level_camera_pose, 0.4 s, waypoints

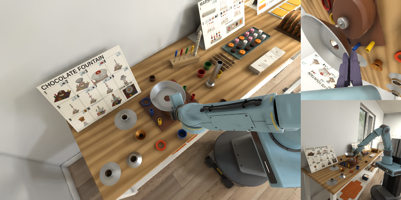R 68 612 299, -22 80 56, 29 60 -74, 2. Camera 1555, -6 87 50, 100 7 0
R517653325478580556529560426002

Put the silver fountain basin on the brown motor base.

R525655327485580558521560423000
